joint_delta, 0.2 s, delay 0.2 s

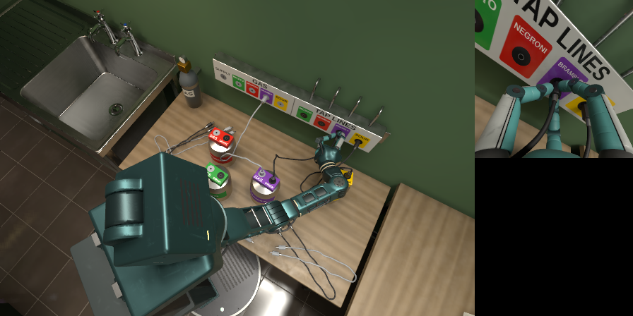R joints 7 32 58 75 -78 3, 710 109 289, 86 48 -19, 51 -85 16, 11, tips 0 -10 148, 15 8 149, -12 7 150. Torso joints 772. Base. Camera 105 -143 1293, 20 35 -91, 84 -54 -2

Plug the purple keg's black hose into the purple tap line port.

R505489525497489512533t500533473i457475454m543475452 B500500500
